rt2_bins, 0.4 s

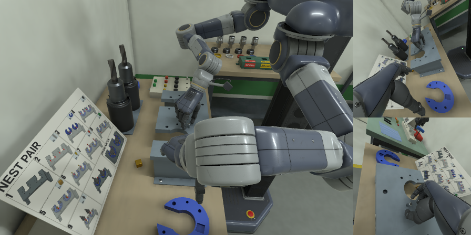R 342 163 149, 0 0 -100, 64 77 0, 20, tips 15 23 124, 15 72 125, 6 43 74, -10 41 65, -22 39 59. L 351 481 285, 0 0 -100, -34 94 0, 96, tips 15 12 123, 21 -106 124, 4 -106 125, -13 -107 122, -28 -104 102. Base. Camera 379 738 656, 1 -77 -64, -100 -5 3

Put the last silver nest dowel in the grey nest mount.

0 128 86 146 128 128 135 204 128 128 128 128 128 128 128 128 128 128 127 128 128 128 128 128 128 128 128 128 128 0 128 128 128 128 128 128 128 128 128 128 128 128 128 128 128 128 128 128
